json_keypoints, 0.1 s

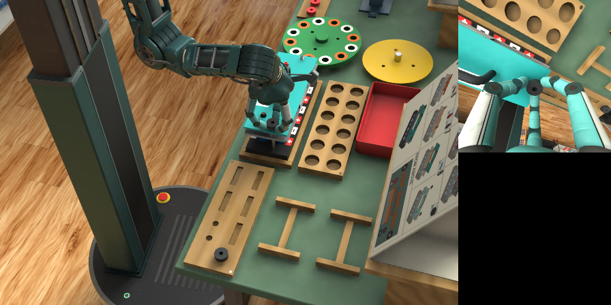R 364 -41 120, 1 1 -100, -16 -99 -1, 26, tips 0 -22 153, 18 11 153, -18 11 153. Base. Camera 563 -1014 1114, -21 64 -74, 97 22 -8
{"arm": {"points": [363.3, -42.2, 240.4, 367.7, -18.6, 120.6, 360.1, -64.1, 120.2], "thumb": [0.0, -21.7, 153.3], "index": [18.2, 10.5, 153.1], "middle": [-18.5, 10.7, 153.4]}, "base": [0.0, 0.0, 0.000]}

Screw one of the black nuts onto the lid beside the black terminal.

{"arm": {"points": [363.5, -42.5, 240.1, 366.1, -27.3, 120.2, 361.2, -56.0, 120.0], "thumb": [0.0, -13.3, 148.7], "index": [6.7, 4.0, 146.5], "middle": [-5.4, 3.1, 146.3]}}
